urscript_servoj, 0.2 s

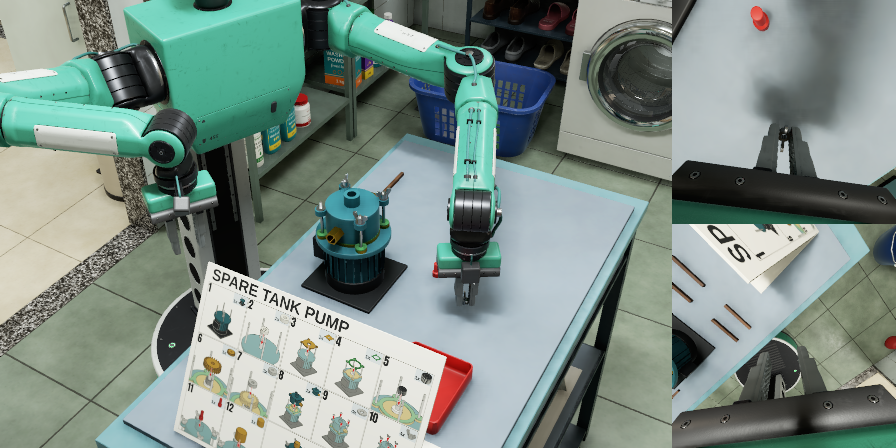R joints 130 57 -122 112 -69 86 58, 518 -313 260, -1 -1 -100, -16 -99 1, 32. L joints 88 19 -100 62 93 -80 9, 739 125 53, 0 1 -100, 57 82 0, 13. Torso joints 629. Base. Camera 1564 -676 1123, -67 42 -61, 56 83 -4
servoj([2.2734, 0.9882, -2.1219, 1.9535, -1.2101, 1.5052, 1.0071]) # right
rq_move(182) # right
servoj([1.5306, 0.3247, -1.7402, 1.0779, 1.6197, -1.3947, 0.1488]) # left
rq_move(226) # left
set_torso([0.629])
set_base([0.000, 0.000, 0.0000])

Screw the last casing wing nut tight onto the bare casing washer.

servoj([2.2694, 0.9900, -2.1202, 1.9560, -1.2138, 1.5037, 1.0089]) # right
servoj([1.6121, 0.3458, -1.7241, 1.1508, 1.6594, -1.4631, 0.2792]) # left
rq_move(238) # left
set_torso([0.631])
set_base([0.000, 0.000, -0.0001])
